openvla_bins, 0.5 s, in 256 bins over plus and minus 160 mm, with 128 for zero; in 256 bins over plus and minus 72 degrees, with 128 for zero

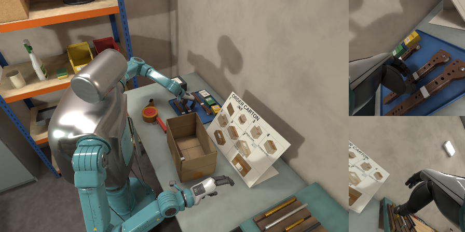R 184 277 837, 77 25 59, 57 -68 -46, 70, tips 15 4 125, 21 89 125, 4 90 125. L 95 -54 1462, 0 73 69, -90 30 -32, 34, tips 15 -22 124, 21 -71 125, 4 -71 125. Base. Camera 1795, -2 -72 -70

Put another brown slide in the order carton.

128 128 128 128 128 128 188 128 128 128 128 128 128 128 128 128 128 135 135 128 128 128 82 128 126 129 128 130 128 128 130 128 128 128 128
